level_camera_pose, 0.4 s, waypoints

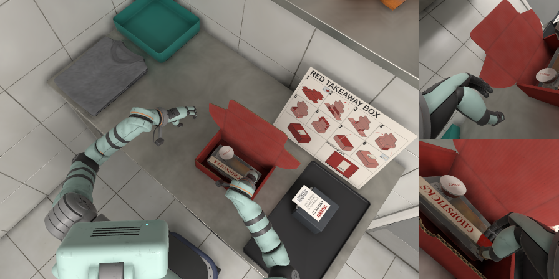R 153 1127 312, 0 100 -1, 61 0 79, 21, tips 13 21 105, 17 54 106, 4 55 105. L -71 1005 510, 29 94 17, -81 34 -48, 43, tips 12 -11 104, 18 -67 105, 4 -67 105. Base. Camera 1185, 1 92 40, 100 -1 0
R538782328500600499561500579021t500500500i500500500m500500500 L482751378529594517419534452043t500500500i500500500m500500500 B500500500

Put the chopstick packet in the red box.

R538785328500600499561500579007t501513497i500490497m500496499
